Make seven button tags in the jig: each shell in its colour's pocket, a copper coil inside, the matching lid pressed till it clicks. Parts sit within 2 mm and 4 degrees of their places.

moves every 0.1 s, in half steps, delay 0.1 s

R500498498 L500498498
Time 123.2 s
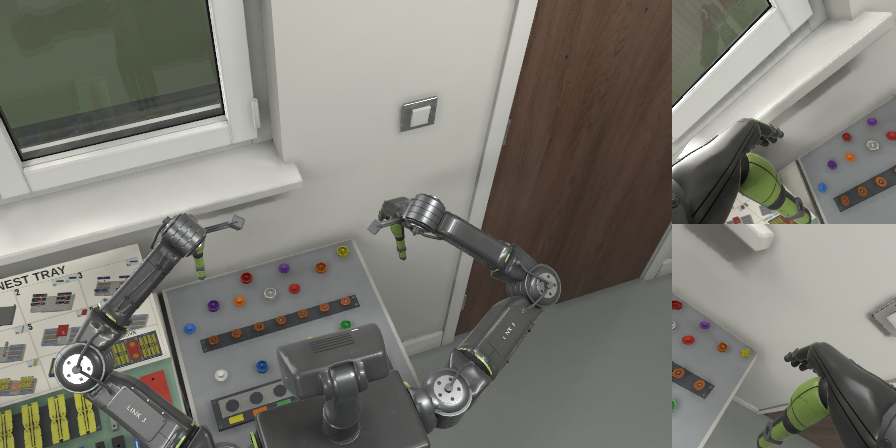C552 R538844510500600500466500594096t515488623i521606624m504606625r487607622l472604602e610834468 L432823484500600500532500405096t515512623i521394624m504394625r487393622l472396602e393809409

B497496496
B490488486
B481476473
R511496494 B472466462
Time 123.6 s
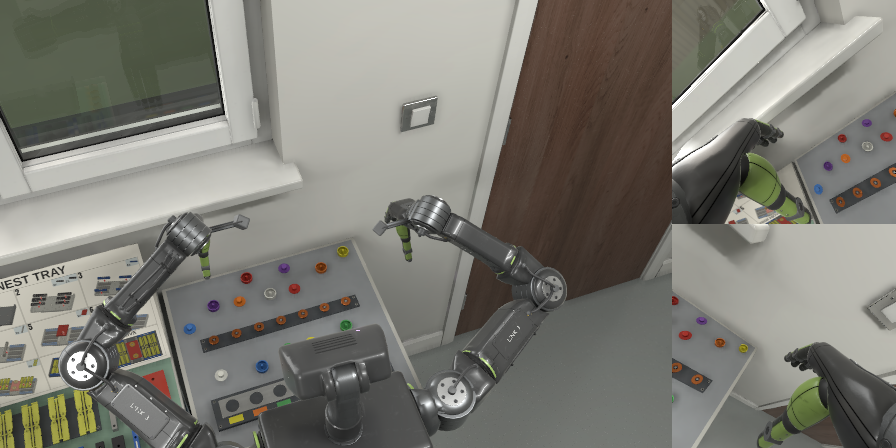C552 R548844507501600500470500595096t515488623i521606624m504606625r487607622l472604602e620834462 L441824485501600500529500404096t515512623i521394624m504394625r487393622l472396602e400808412

B466459454
B463457451
B464457451
B468462456
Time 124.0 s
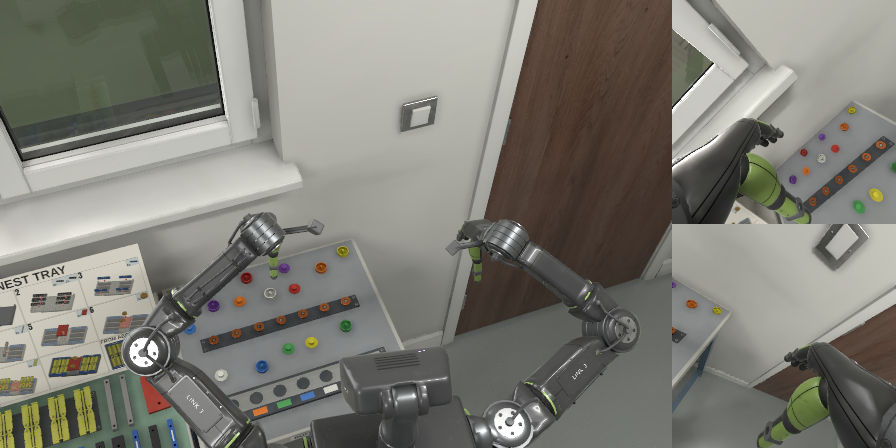C552 R585844493499600500483500598096t515488623i521606624m504606625r487607622l472604602e645834443 L477823484500600500516500401096t515512623i521394624m504394625r487393622l472396602e421808417

B474470465
B483481478
B493492491
hold
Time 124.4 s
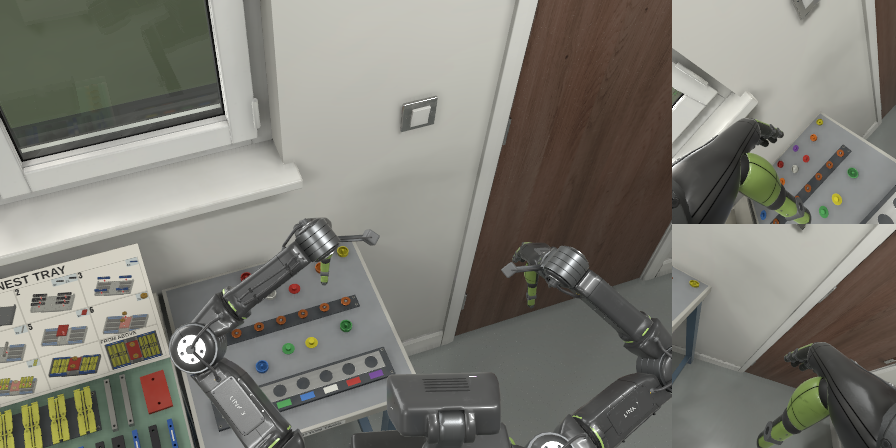C552 R609844479499600500492500600096t515488623i521606624m504606625r487607622l472604602e667833422 L500823481499600500507500400096t515512623i521394624m504394625r487393622l472396602e441809420

hold
L500500502
hold
hold
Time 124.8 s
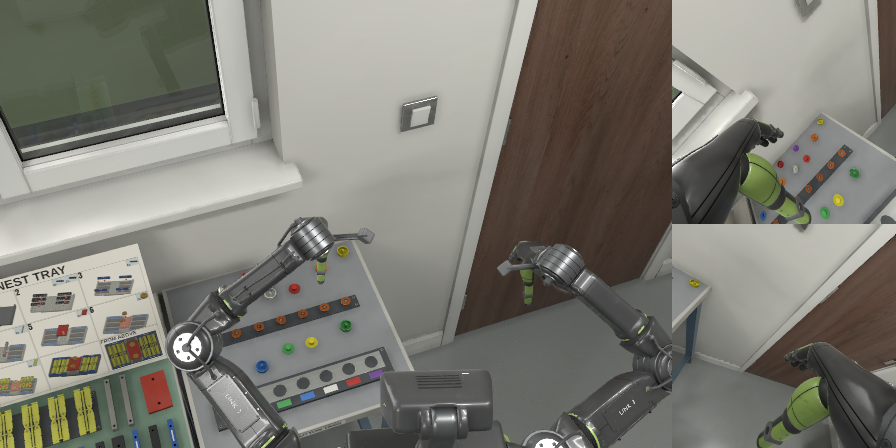C552 R607844481500600500492500600096t515488623i521606624m504606625r487607622l472604602e667833421 L498824482500600500507500400096t515512623i521394624m504394625r487393622l472396602e441809420

hold
hold
hold
Lm500501500
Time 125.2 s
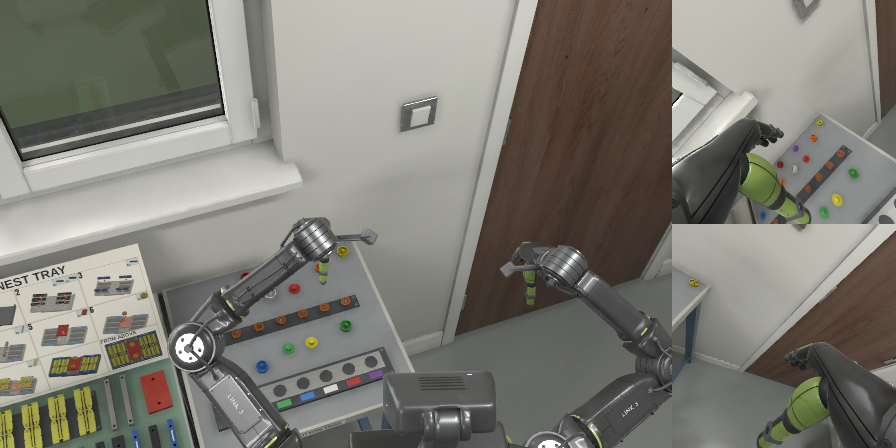C552 R608844480500600500492500600096t515488623i521606624m504606625r487607622l472604602e667834421 L499823482500600500507500400096t515512623i521394624m504394625r487393622l472396602e442809420

Li498500500m500515500r500508501l500501501
Li496500500m500547485r500538496l502520507
Li495500500m501555465r502563471l505552498
Lm502542453r502554450l507563471
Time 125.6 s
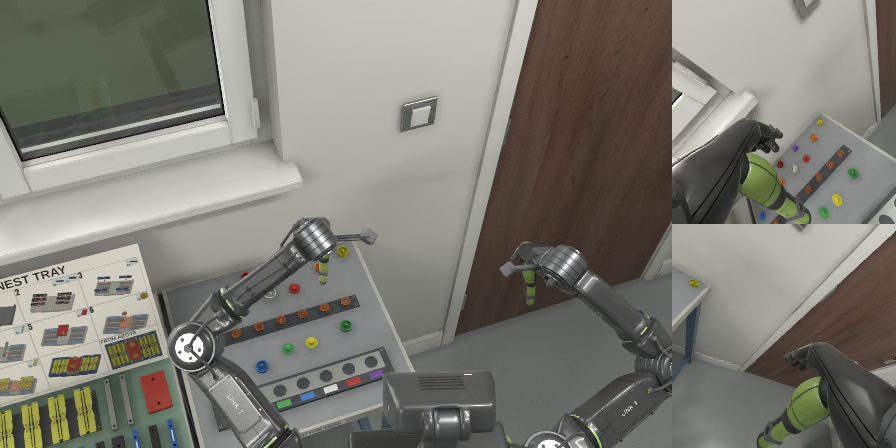C552 R608844480500600500492500600096t515488623i521606624m504606625r487607622l472604602e667834421 L499823482500600500507500400086t515512623i518395624m504427619r487419621l473408607e442809420

Li498500500m502518464r502527451l505542452
Lr501505473l502513461
Ll500499482
Lr501500498l500499496
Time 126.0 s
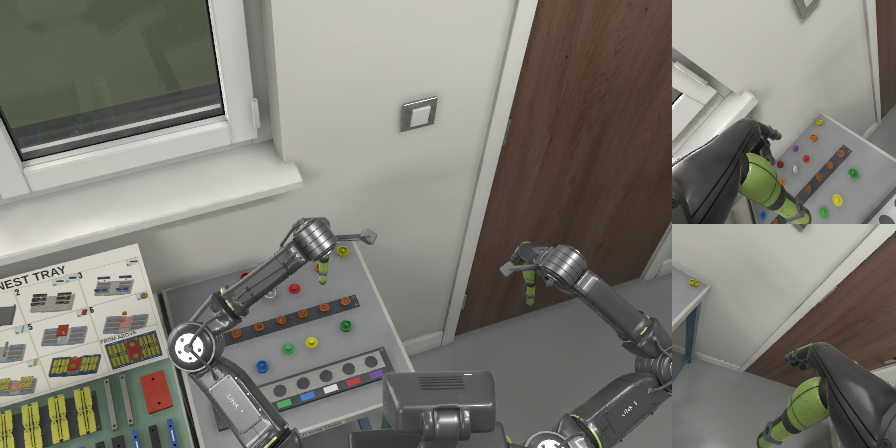C552 R608844480500600500492500600096t515488623i521606624m504606625r487607622l472604602e667834421 L499823482500600500507500400072t515512623i516395624m506457575r490460568l478461562e442809420

L494504499t500489501i500511501r500500498l501500498
L484514501
L466534506t500487501i500513500
L445554511500498500500t500490497i499513489
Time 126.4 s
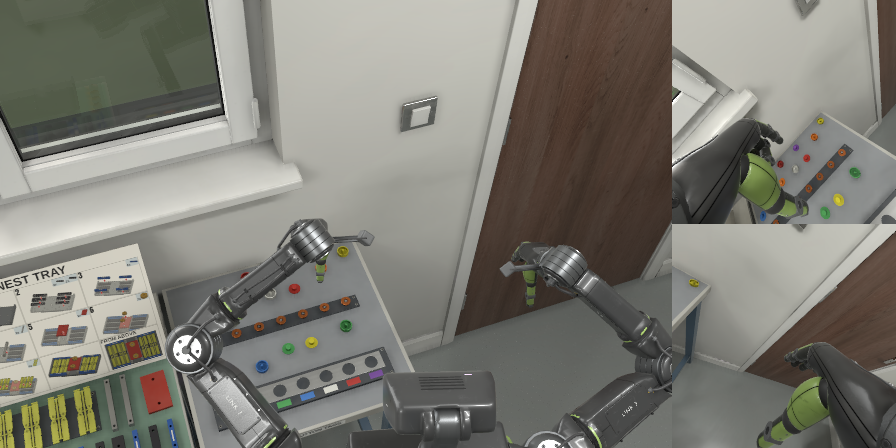C552 R608844480500600500492500600096t515488623i521606624m504606625r487607622l472604602e667834421 L496827483500600500507500400054t515501624i516407625m506457575r490460566l479461560e439811419

L430568514502496500500t500488490i500514484
L422574517t501487483i501511484
L422576517500498500500i501504492
L422576517500498500500t500494492i501503498
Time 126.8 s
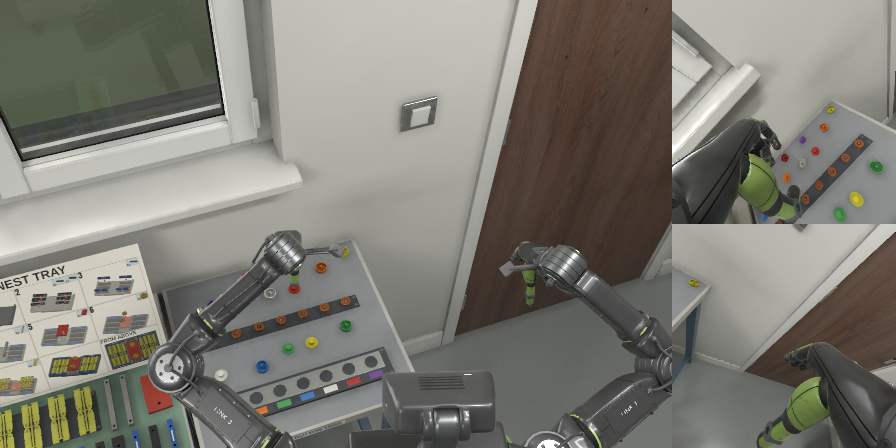C552 R608844480500600500492500600096t515488623i521606624m504606625r487607622l472604602e667834421 L480843487500600501509501400031t517485610i516423608m506457575r490460566l479461560e429823412

L422574519502496500500t499497497i500503500e466538461
L422574519t499499500i500502499
L422574519502498500500t500491498i501510497m500500497r500499498l500500498
L422574519502496500500t501497499i501502499m500500499r500499500l500500499
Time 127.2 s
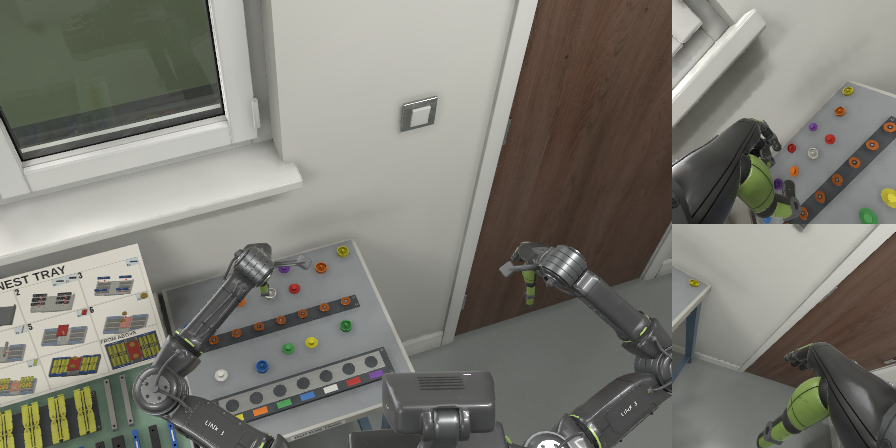C552 R608844480500600500492500600096t515488623i521606624m504606625r487607622l472604602e667834421 L465858491500600501511501401027t515483607i516425607m506457575r490460566l479461560e424829406

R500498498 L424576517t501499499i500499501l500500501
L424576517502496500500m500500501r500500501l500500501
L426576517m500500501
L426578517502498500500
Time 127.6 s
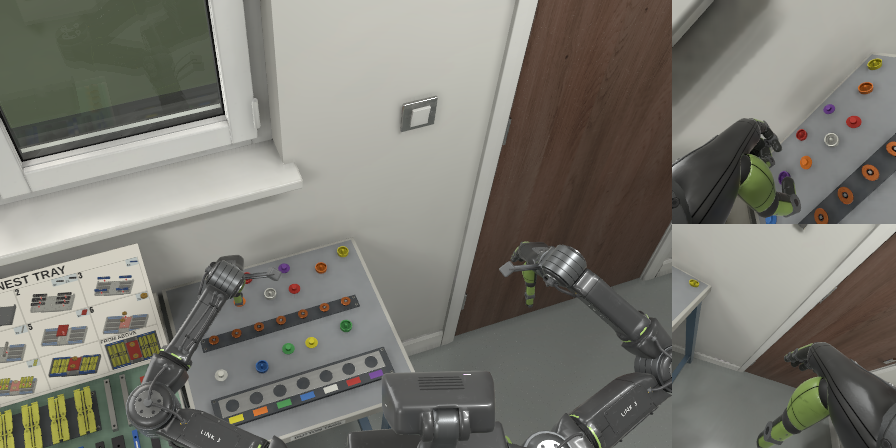C552 R608844480500600500492500600096t515488623i521606624m504606625r487607622l472604602e667834421 L446877496500600502514502401024t516480606i517426608m506457574r490460566l479461560e420838400

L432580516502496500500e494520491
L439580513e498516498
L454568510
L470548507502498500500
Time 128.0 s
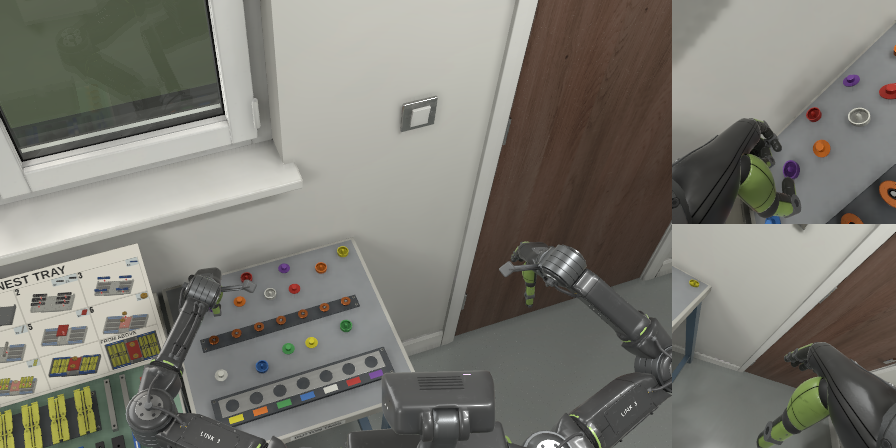C552 R608844480500600500492500600096t515488623i521606624m504606625r487607622l472604602e667834421 L432895499500600502515502401024t517480606i517426608m506457574r490460566l479461560e419842399

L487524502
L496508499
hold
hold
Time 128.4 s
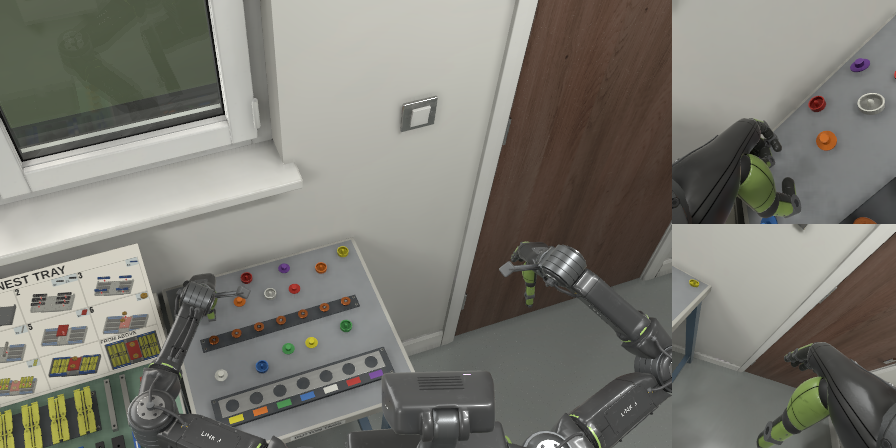C552 R608844480500600500492500600096t515488623i521606624m504606625r487607622l472604602e667834421 L430898500500600503516503401024t517480606i517426608m506457574r490460566l479461560e420844399

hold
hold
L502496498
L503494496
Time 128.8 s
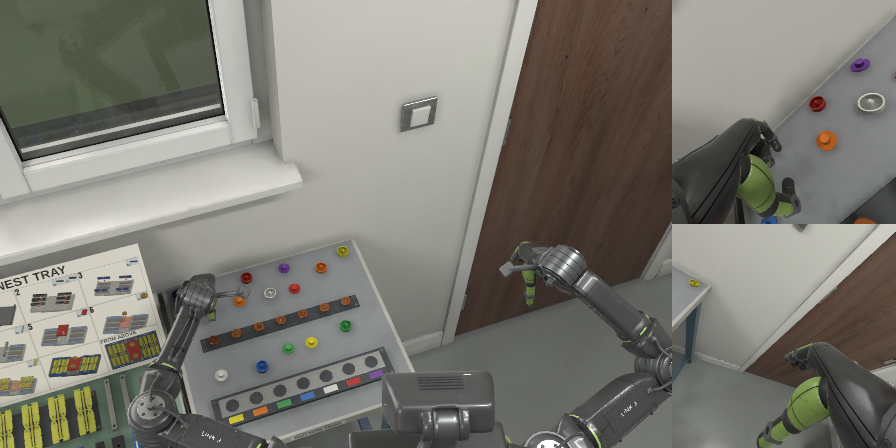C552 R608844480500600500492500600096t515488623i521606624m504606625r487607622l472604602e667834421 L430898500500600503516503401024t517480606i517426608m506457574r490460566l479461560e420844399

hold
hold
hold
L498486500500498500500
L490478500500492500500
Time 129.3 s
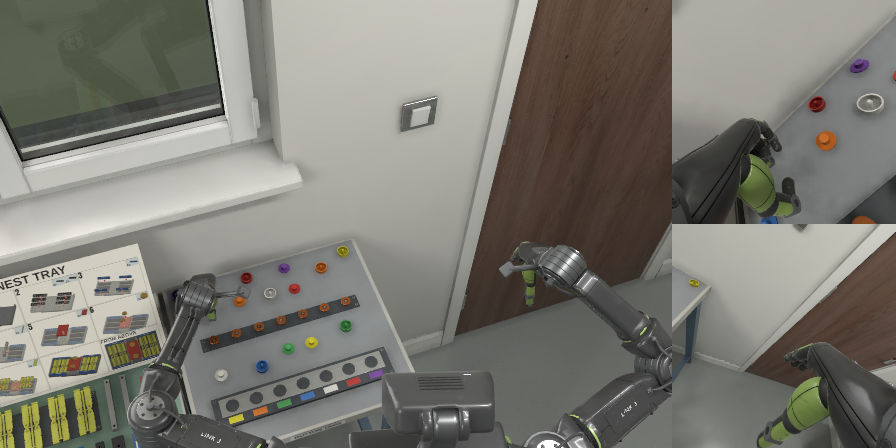C552 R608844480500600500492500600096t515488623i521606624m504606625r487607622l472604602e667834421 L430898499500600503516503401024t517480606i517426608m506457574r490460566l479461560e419843399

L474482499500482500500
L456492498500472500500
L443496500500464500500
L443500500500464500500
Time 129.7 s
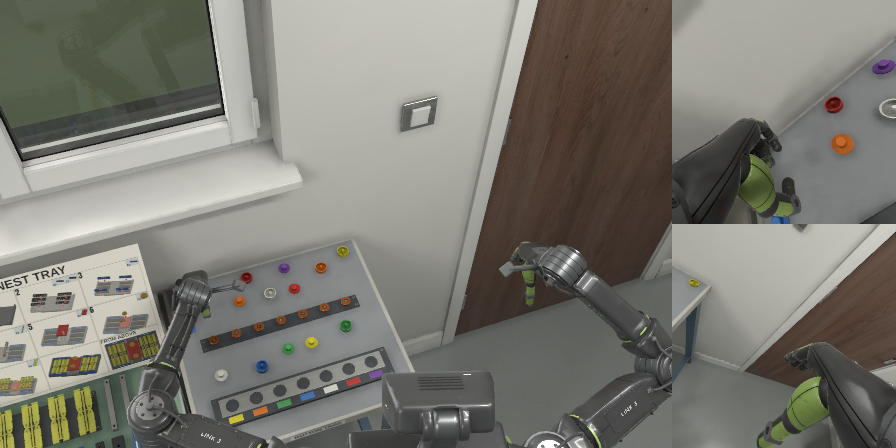C552 R608844480500600500492500600096t515488623i521606624m504606625r487607622l472604602e667834421 L425895500500600503529503404024t517480606i517426608m506457574r490460566l479461560e419843399

L460504499500472500500
L478506498500482502500
L492502499500492502500
hold
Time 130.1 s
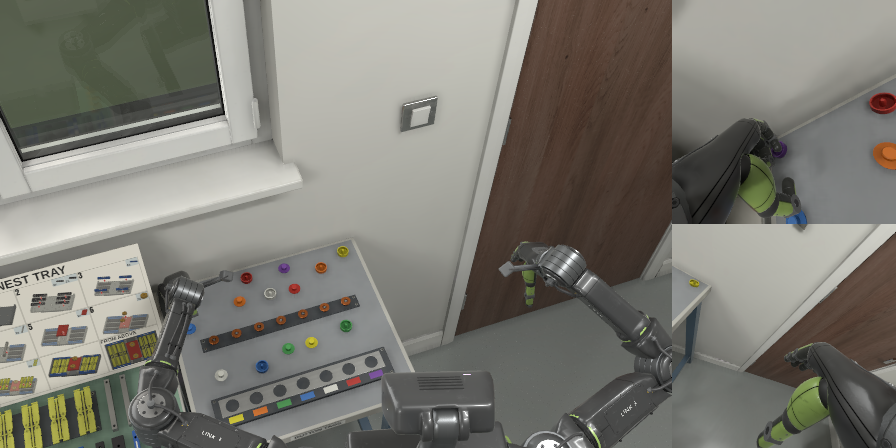C552 R608844480500600500492500600096t515488623i521606624m504606625r487607622l472604602e667834421 L416896500499600502548502412024t517480606i517426608m506457574r490460566l479461560e420843400

hold
L500492500
L498486502500498500500
L495488503500492500500
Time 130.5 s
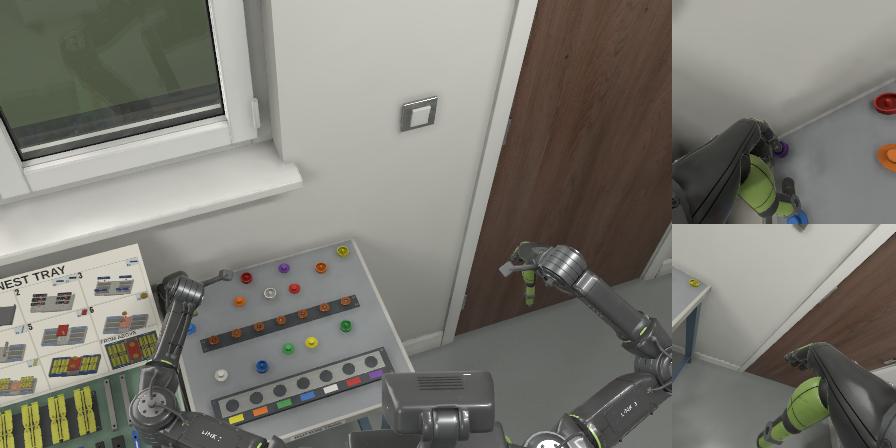C552 R608844480500600500492500600096t515488623i521606624m504606625r487607622l472604602e667834421 L415895500499600502550502413024t517480606i517426608m506457574r490460566l479461560e420843401

L495494505500486500500
L492496509500478500500
L488496510500470500500
L488498512500466502500
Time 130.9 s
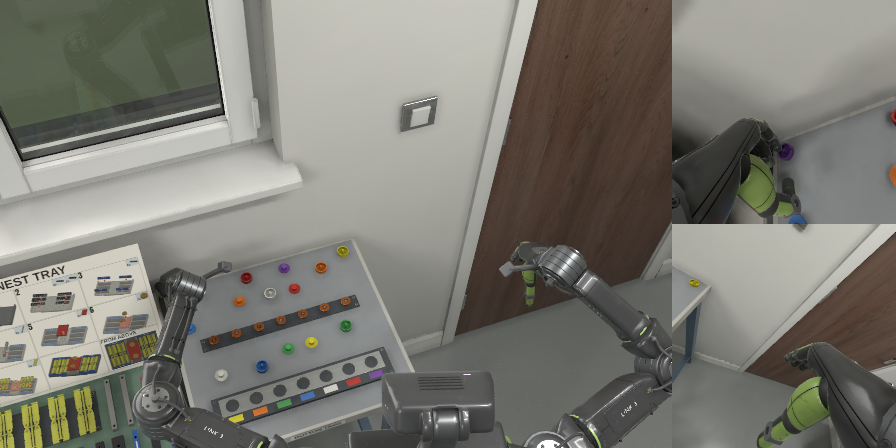C552 R608844480500600500492500600096t515488623i521606624m504606625r487607622l472604602e667834421 L413895502499600502560502420024t517480606i517426608m506457574r490460566l479461560e421843403

L488498512500466502500e518492534
L488498512500466500500
L486498512502464500500
L488502512500464502500
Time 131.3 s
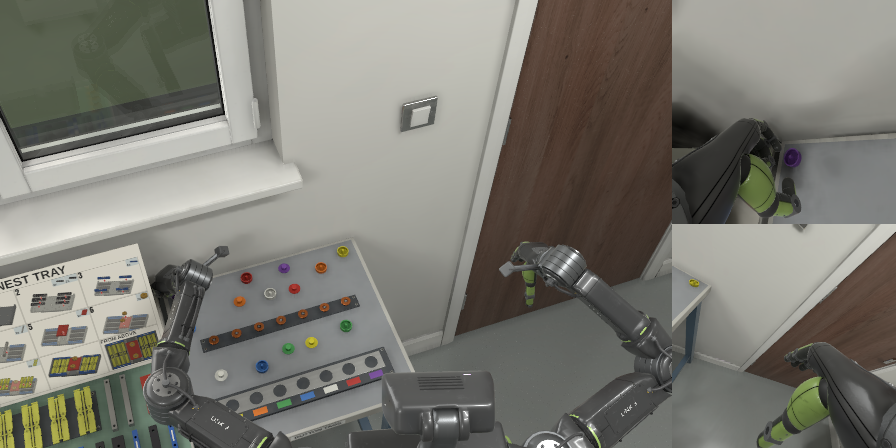C552 R608844480500600500492500600096t515488623i521606624m504606625r487607622l472604602e667834421 L410895505499600502579502439024t517480606i517426608m506457574r490460566l479461560e425842410

L490506512500466502500
L492508509500468502500
L495510503500470500500
L498508502500478500500
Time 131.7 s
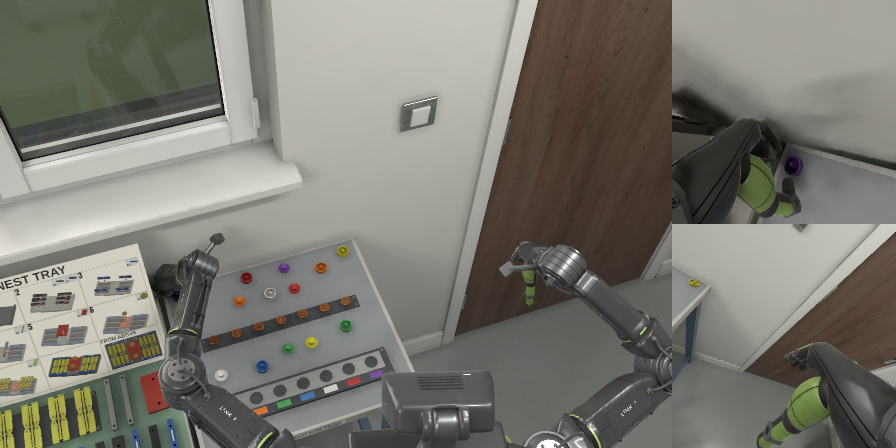C552 R608844480500600500492500600096t515488623i521606624m504606625r487607622l472604602e667834421 L408897507498600501593502463024t517480606i517426608m506457574r490460566l479461560e432843420

L498506500500486502500
hold
hold
hold
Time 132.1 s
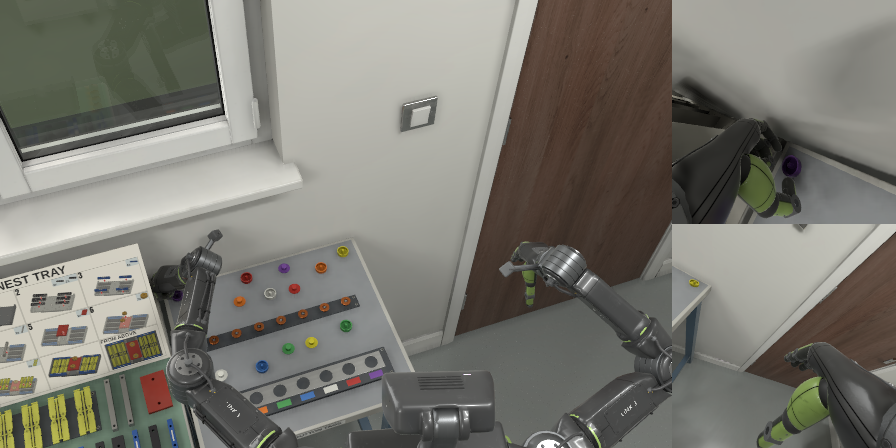C552 R608844480500600500492500600096t515488623i521606624m504606625r487607622l472604602e667834421 L407898507497600500595503469024t517480606i517426608m506457574r490460566l479461560e434844422

L502500498
L502504498
L502508500
L500508500
L500508498
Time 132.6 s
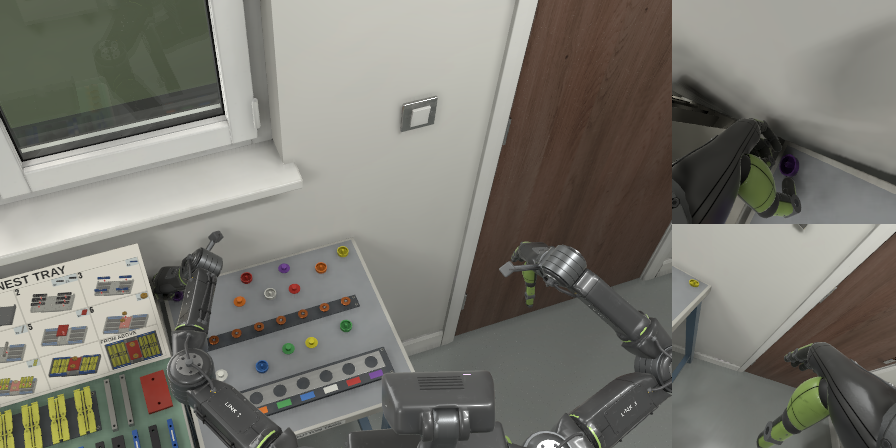C552 R608844480500600500492500600096t515488623i521606624m504606625r487607622l472604602e667834421 L408900508497600500595503469024t517480606i517426608m506457574r490460566l479461560e434845422

L500508498
L502508498
L502508498
L500506498
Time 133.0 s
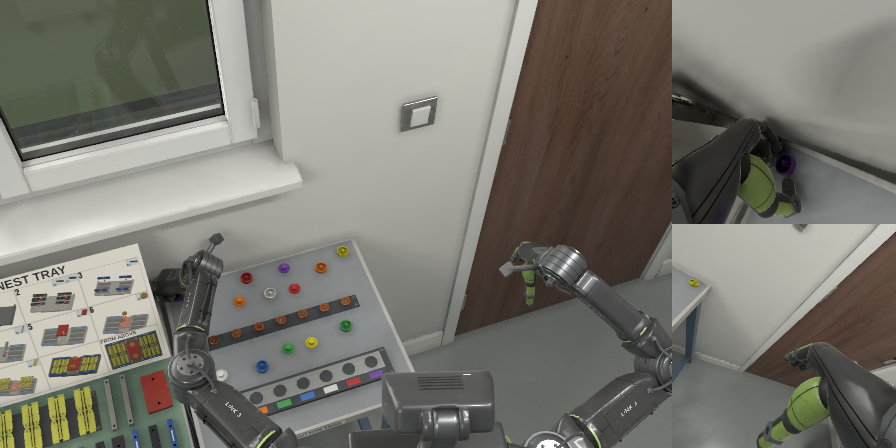C552 R608844480500600500492500600096t515488623i521606624m504606625r487607622l472604602e667834421 L408902508497600500595503469024t517480606i517426608m506457574r490460566l479461560e435846422

L500504498
L500504498
L500504498
L500502498
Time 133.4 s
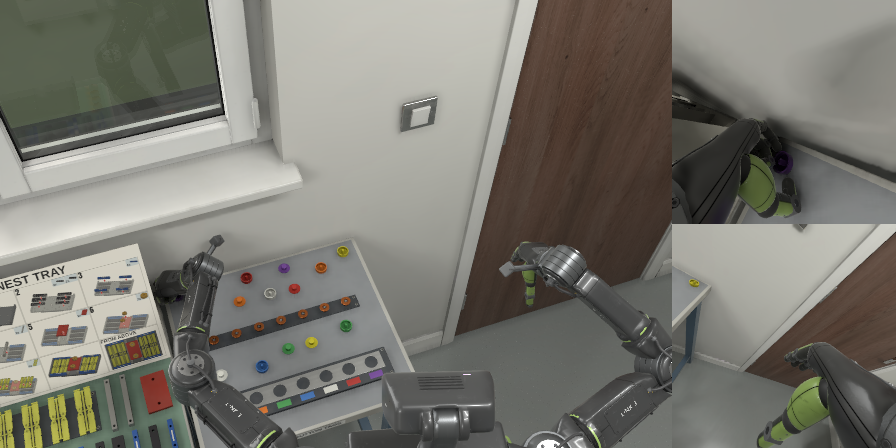C552 R608844480500600500492500600096t515488623i521606624m504606625r487607622l472604602e667834421 L408904508497600500595503469024t517480606i517426608m506457574r490460566l479461560e435847422

L500502498
L500504498
L500498498
Lt500501501i500499500
hold
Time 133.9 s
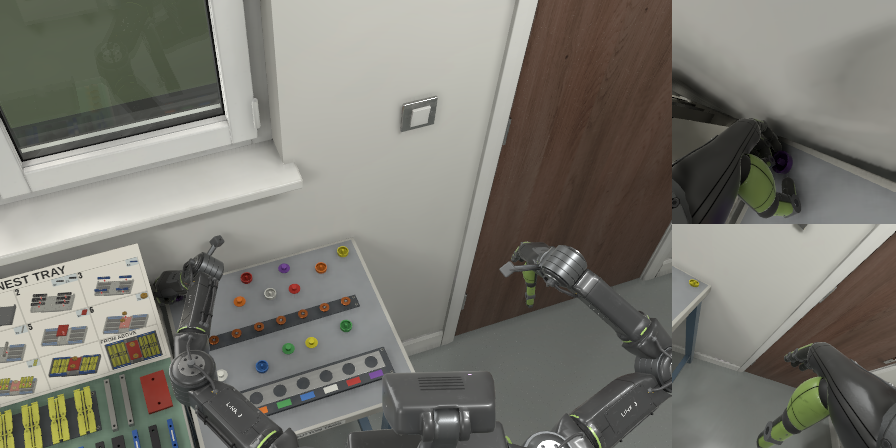C552 R608844480500600500492500600096t515488623i521606624m504606625r487607622l472604602e667834421 L408904508497600500595503469024t516480606i517426608m506457574r490460566l479461560e435847422

hold
L500498498
hold
Lt500496500i500505500
hold
Li500505500
Li501505500
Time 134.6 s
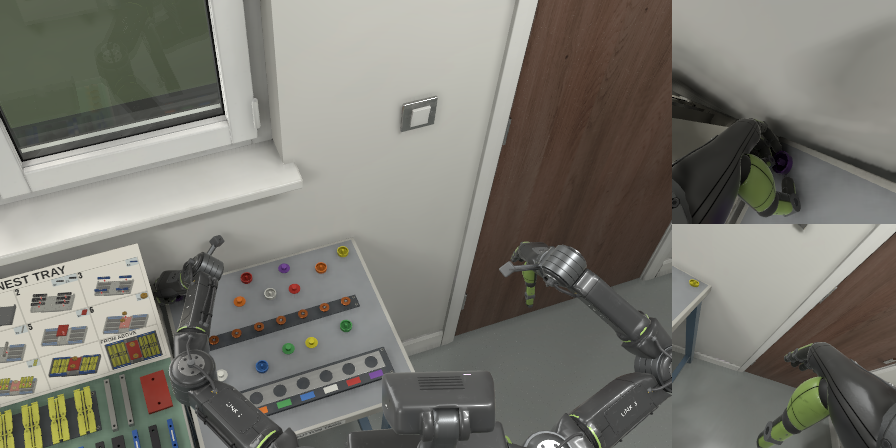C552 R608844480500600500492500600096t515488623i521606624m504606625r487607622l472604602e667834421 L408904508497600500595503469021t516478606i517429608m506457574r490460566l479461560e435847422

Li501505500
Lt501497500i501505500
Lt501497500i500505500
Lt501500500i500501500
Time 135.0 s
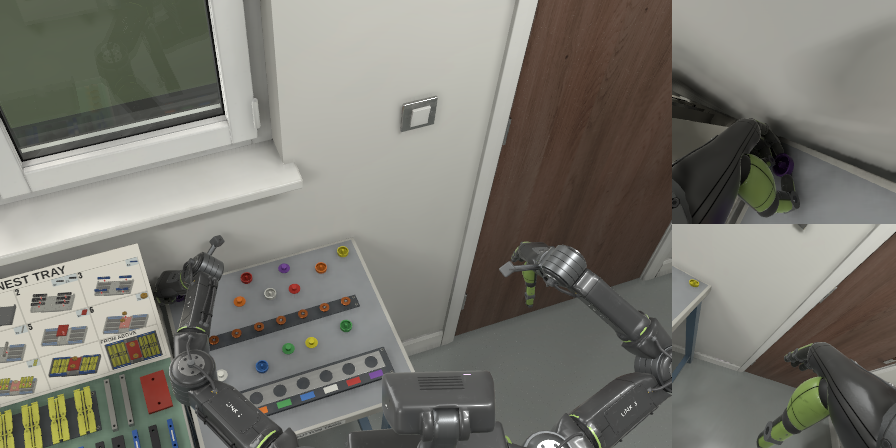C552 R608844480500600500492500600096t515488623i521606624m504606625r487607622l472604602e667834421 L408904508497600500595503469016t516476606i518434608m506457574r490460566l479461560e435847422

Lt500498499i500502498m500500498r500500498l500500498
Lm500500497r500500497l501500497
L500496498t500496499i501504499m500500497
L500484498m500500497r500500497l501499497
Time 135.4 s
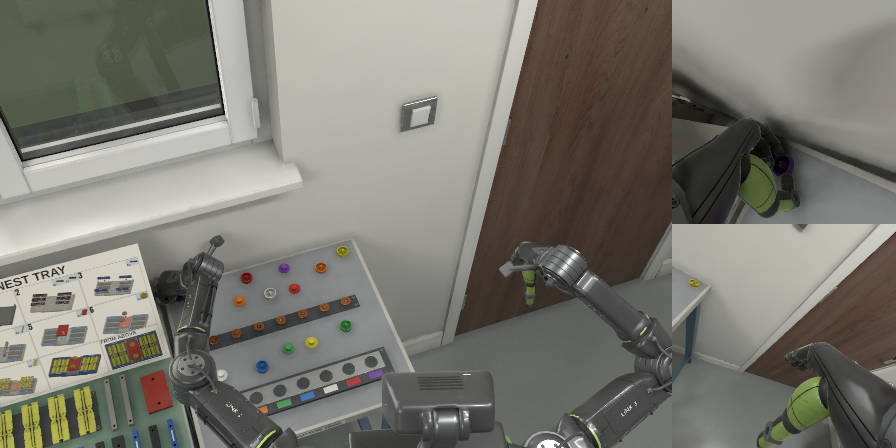C552 R608844480500600500492500600096t515488623i521606624m504606625r487607622l472604602e667834421 L408904508497600500595503469015t517475606i517434607m506457572r490460564l479461557e435847422

L503466496t500498499m500500497r500500497
L522450490500502500500m500500497
L546442482500504500500m500500497r500499498l500499498
L574452471500504500500
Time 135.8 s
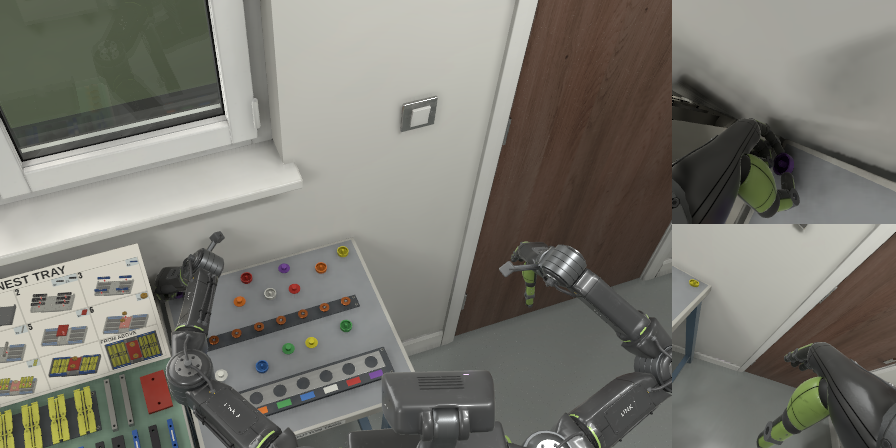C552 R608844480500600500492500600096t515488623i521606624m504606625r487607622l472604602e667834421 L411896506497600500595503468014t517474606i518434608m506457568r490460561l479460555e432843420

L594472462500504498500
L605488458500506498500e486490485
L607496458500506500500
L607498458498504500500
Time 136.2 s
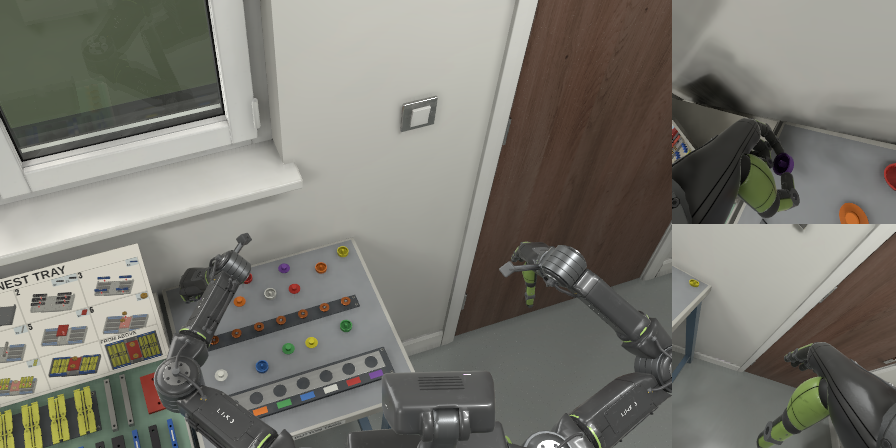C552 R608844480500600500492500600096t515488623i521606624m504606625r487607622l472604602e667834421 L431891499497600502593503464014t517474606i518434608m506457567r490459560l479459554e429841416

L607500456498504498500
L607500456498506498500
L607500456498506500500e518498524
L609500458498506500500
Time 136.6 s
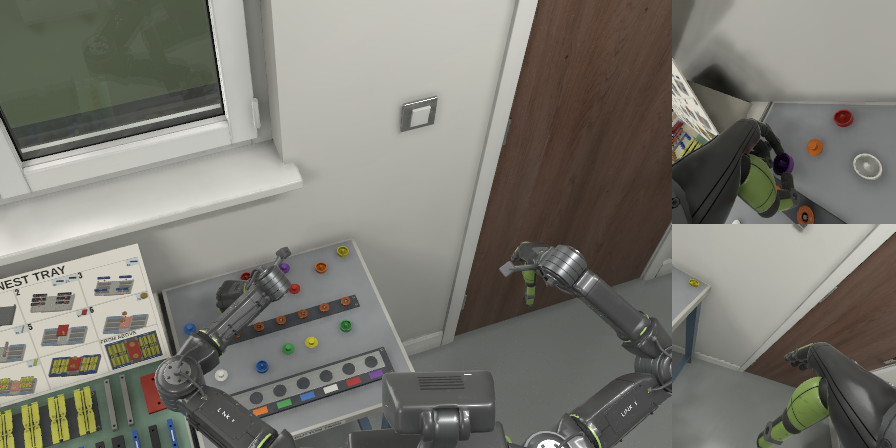C552 R608844480500600500492500600096t515488623i521606624m504606625r487607622l472604602e667834421 L454891489497600502592503461014t517474606i518434608m506457567r490459560l479459554e431842419

L609498458e532494538
L609498458500504498500e542474540
L607498458500506500500e551454546
L607500458498506500500e559448547
